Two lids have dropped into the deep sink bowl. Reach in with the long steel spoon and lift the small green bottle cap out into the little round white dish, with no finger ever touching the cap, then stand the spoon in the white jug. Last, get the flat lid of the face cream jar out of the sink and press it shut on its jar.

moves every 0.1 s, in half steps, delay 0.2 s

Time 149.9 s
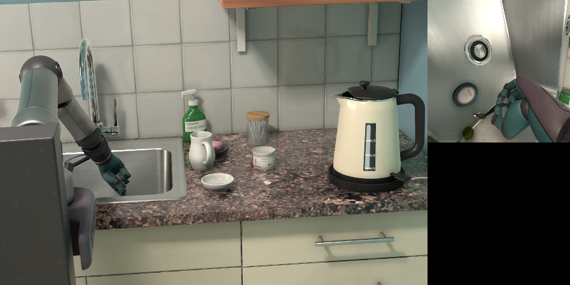C519 R428707731560576477481542589000t518537606i520550608m507545562r490543556l478542550e393595654

hold
R502498498
R504498498
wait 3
R502500492500498498500
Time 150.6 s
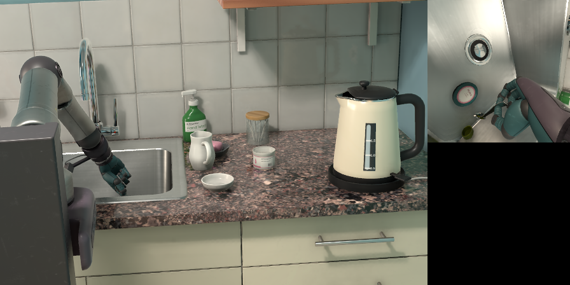C519 R428707731561576477480542589000t518537606i520550608m507545562r490543556l478542550e394595655

R504502488498494496500
R506504482496492494500
R508504482496490494500
R508504482496490494500
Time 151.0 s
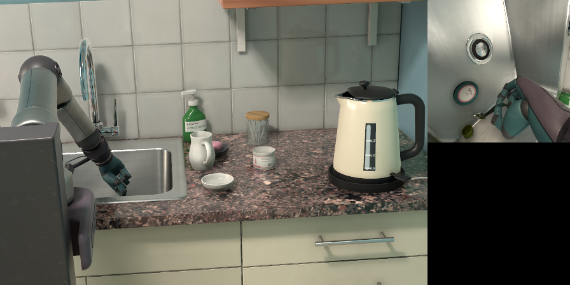C519 R429708729562575478479543588000t518537606i520550608m507545562r490543556l478542550e393595654

R508504480496492494500
R507504474498494496500
R507502466
R505502462
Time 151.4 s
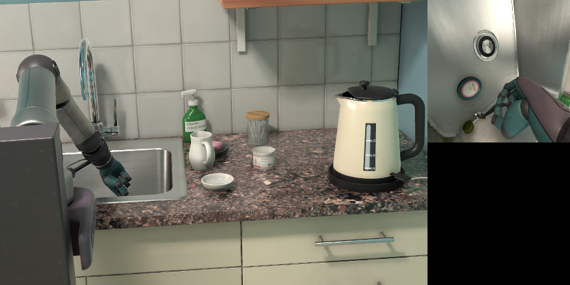C519 R430709726566572480476546586000t518537606i520550608m507545562r490543556l478542550e392594654

R505500458
R503500458
R505500458
R505500460
